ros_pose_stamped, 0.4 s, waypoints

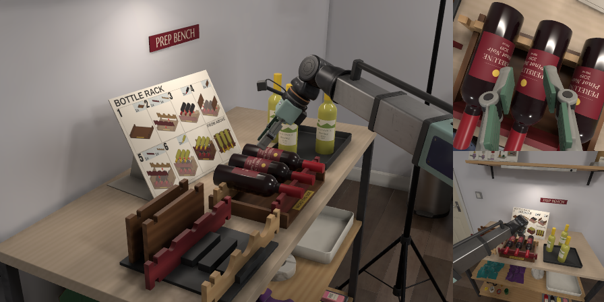R 739 -325 162, 52 20 -83, 37 -93 0, 33. Camera 244 817 642, 43 -82 -38, -88 -47 0
pose: {position: {x: 0.7394, y: -0.3253, z: 0.1621}, orientation: {x: -0.939, y: -0.179, z: -0.289, w: 0.053}}
gripper: {position: 0.0334}

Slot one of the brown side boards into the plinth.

pose: {position: {x: 0.7779, y: -0.2183, z: 0.1785}, orientation: {x: -0.903, y: -0.385, z: -0.175, w: 0.074}}
gripper: {position: 0.0252}
